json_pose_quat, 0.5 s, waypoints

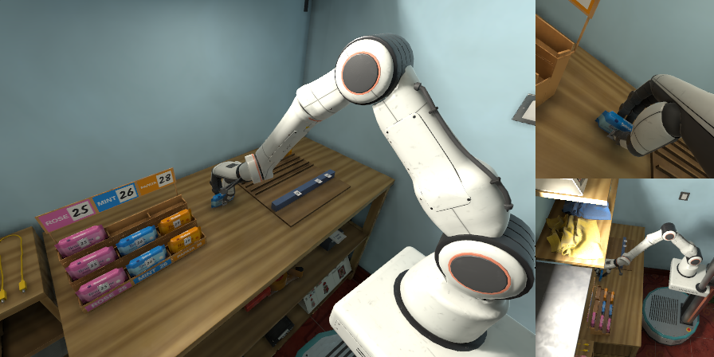R 756 158 865, 22 2 -97, 97 13 22, 17, tips 21 48 176, 34 86 178, 9 86 178, -14 60 80, -31 59 72. Base. Camera 56 459 1493, 65 -48 -59, -57 -82 4
{"arm": {"position": [0.756, 0.158, 0.865], "rotation": [0.077, 0.656, 0.747, 0.083], "gripper": 0.017, "thumb": [0.021, 0.048, 0.176], "index": [0.034, 0.086, 0.178], "middle": [0.009, 0.086, 0.178], "ring": [-0.014, 0.060, 0.080], "little": [-0.031, 0.059, 0.072]}, "base": [0.000, 0.000, 0.000]}

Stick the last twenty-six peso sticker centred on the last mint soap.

{"arm": {"position": [0.757, 0.159, 0.865], "rotation": [0.078, 0.656, 0.746, 0.084], "gripper": 0.002, "thumb": [0.022, 0.065, 0.171], "index": [0.032, 0.078, 0.175], "middle": [0.008, 0.077, 0.174], "ring": [-0.014, 0.061, 0.079]}}
